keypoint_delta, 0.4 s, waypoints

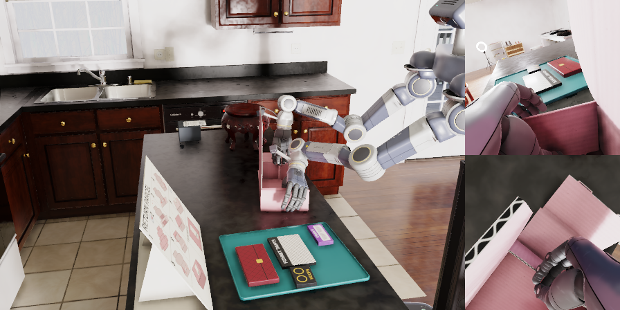R 166 669 1588, -10 63 -77, -7 77 64, 0, tips 12 39 123, 22 48 122, 4 50 125, -12 46 120, -26 51 108. L 160 711 1314, -40 84 -37, -13 34 93, 63, tips 17 -4 125, 21 -81 125, 4 -84 126, -13 -80 122, -28 -82 109. Base. Camera 750, -1 37 93, 100 2 0

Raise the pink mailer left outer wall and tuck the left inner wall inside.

R500505499501501501501501501t500503499i502510504m500501500r499505502l498502501 L501523496497489476493502515t498492500i500503500m500503500r500503500l501502500 B500500500
